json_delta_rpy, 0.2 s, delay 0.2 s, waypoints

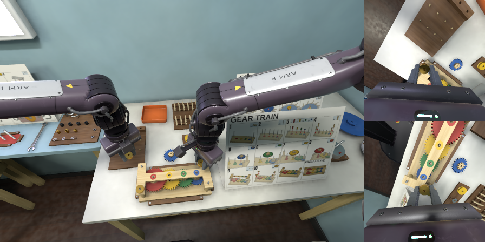R 398 -104 135, -1 0 -100, 86 51 -1, 26. L 453 151 137, 0 0 -100, 56 -83 0, 26. Base. Head -6 49. Camera 132 -9 668, 65 -7 -75, -10 -99 0

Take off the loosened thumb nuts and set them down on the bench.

{"right": {"position": {"x": 88.8, "y": 34.0, "z": -7.5}, "rotation": {"roll": 0.0, "pitch": -0.4, "yaw": -48.0}, "grip": 0.15}, "left": {"position": {"x": 39.1, "y": 63.0, "z": -4.7}, "rotation": {"roll": -0.3, "pitch": 0.2, "yaw": -47.7}, "grip": 0.15}, "base": {"forward": -0.1, "left": 0.7, "turn_left": 0.0}}
